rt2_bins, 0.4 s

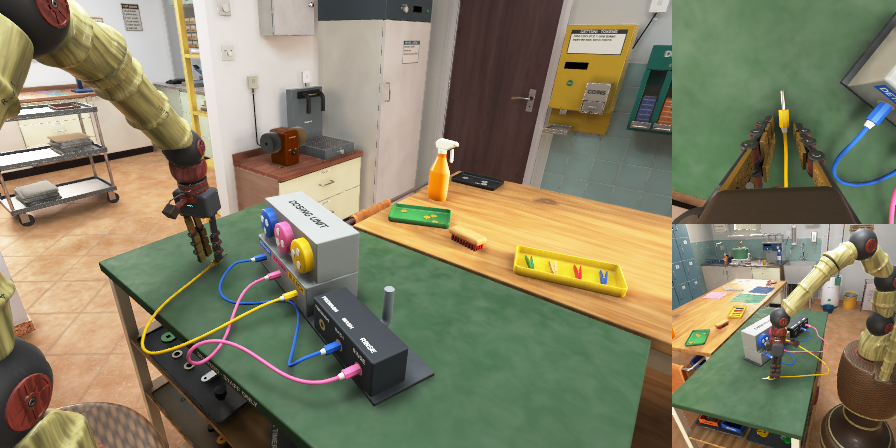R 442 393 43, 11 7 -99, 49 -87 0, 28. Base. Camera 130 -455 531, 58 69 -43, 76 -64 1

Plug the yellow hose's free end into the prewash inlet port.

0 128 127 114 128 128 128 200 128 128 128
